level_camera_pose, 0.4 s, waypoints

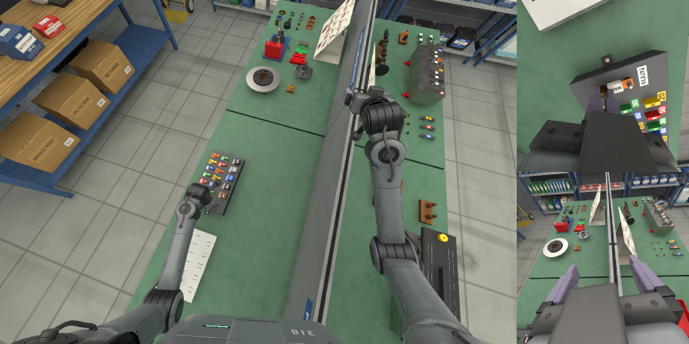R 343 463 450, 23 49 84, 97 -9 -22, 94. L -230 892 179, 0 100 0, -66 0 75, 12. Base. Camera 973, 0 93 36, 100 0 0
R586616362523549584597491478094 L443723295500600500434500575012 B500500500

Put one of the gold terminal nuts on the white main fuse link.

L443723295501600500473500596000
